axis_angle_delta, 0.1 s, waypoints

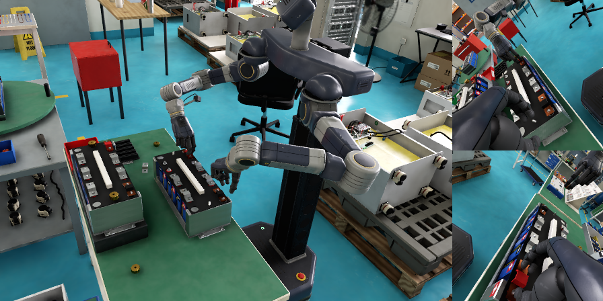R 400 -145 143, -4 0 -100, -1 100 0, 31, tips 15 23 124, 24 69 125, 6 69 126, -10 41 62, -21 39 58. L 413 228 233, 0 0 -100, 0 100 0, 29, tips 15 -25 124, 23 -68 125, 6 -69 125, -10 -41 66, -22 -39 60. Base. Camera 869 1010 962, -41 -73 -55, -89 46 6

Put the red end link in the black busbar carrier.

right position: 1.5 -1.3 1.8; rotation: -0.04 -0.39 0.92 0.7; gripper: 3.5; thumb: 0.0 -0.2 0.0; index: 0.0 -0.1 0.0; middle: 0.0 0.0 0.0; ring: 0.0 0.0 0.2; little: 0.0 0.0 0.1
left position: 0.0 -0.1 0.0; gripper: 3.0; thumb: 0.0 0.1 0.0; index: 0.0 0.0 0.0; middle: 0.0 0.0 0.0; ring: 0.0 0.0 -0.1; little: 0.0 0.0 0.0
base: 0.0 0.0 -0.1
